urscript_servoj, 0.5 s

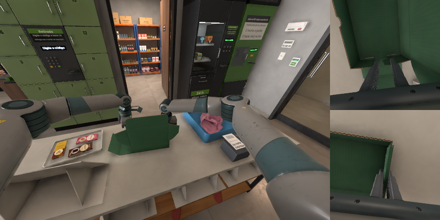R joints 87 23 -103 80 90 -76 -123, 680 -120 22, 0 0 -100, 1 -100 0, 9. L joints 94 22 -106 78 101 -80 -33, 667 119 80, -10 0 -99, -99 -5 10, 32. Torso joints 697. Base. Camera 136 -15 622, 82 -14 -56, -17 -99 0
servoj([1.5200, 0.3973, -1.7996, 1.3915, 1.5651, -1.3201, -2.1547]) # right
rq_move(237) # right
servoj([1.6342, 0.3804, -1.8436, 1.3624, 1.7671, -1.4019, -0.5802]) # left
rq_move(191) # left
set_torso([0.697])
set_base([0.000, 0.000, 0.0000])

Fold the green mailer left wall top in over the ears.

servoj([1.4984, 0.3884, -1.8052, 1.3674, 1.5620, -1.3075, -2.1685]) # right
rq_move(236) # right
servoj([1.6153, 0.3819, -1.8497, 1.3629, 1.7588, -1.3826, -0.5817]) # left
rq_move(186) # left
set_torso([0.695])
set_base([0.000, 0.000, 0.0003])
